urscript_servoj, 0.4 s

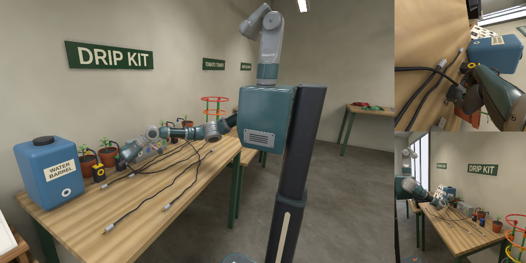R joints 51 1 -55 63 46 -46 -61, 672 172 42, 62 1 -78, -3 100 -1, 2, tips 19 35 106, 19 57 106, 7 45 62, -10 43 55, -22 42 51. Torso joints 742. Base. Camera -90 726 513, 48 -82 -31, -86 -51 2
servoj([0.8919, 0.0152, -0.9517, 1.0928, 0.7993, -0.7943, -1.0689])
rq_move(250)
set_thumb([0.019, 0.035, 0.106])
set_index([0.019, 0.057, 0.106])
set_middle([0.007, 0.045, 0.062])
set_ring([-0.010, 0.043, 0.055])
set_little([-0.022, 0.042, 0.051])
set_torso([0.742])
set_base([0.000, 0.000, 0.0000])

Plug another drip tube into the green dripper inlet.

servoj([0.8681, 0.0319, -0.9616, 1.1258, 0.7233, -0.7252, -1.0674])
rq_move(255)
set_thumb([0.022, 0.061, 0.089])
set_index([0.024, 0.034, 0.090])
set_middle([0.007, 0.045, 0.063])
set_ring([-0.010, 0.044, 0.055])
set_base([0.000, 0.000, -0.0002])
